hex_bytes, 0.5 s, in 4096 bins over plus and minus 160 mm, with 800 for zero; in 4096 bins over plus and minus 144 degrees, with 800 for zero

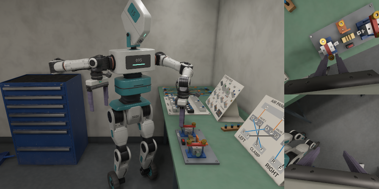R -257 394 1069, 0 100 0, -58 0 -81, 100. L 233 514 1076, 0 100 1, -33 0 -95, 33. Base. Camera 602, 0 29 96, 100 2 0

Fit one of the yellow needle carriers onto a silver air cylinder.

80080080080080080037B8654C65F381D80F727BEB800800800
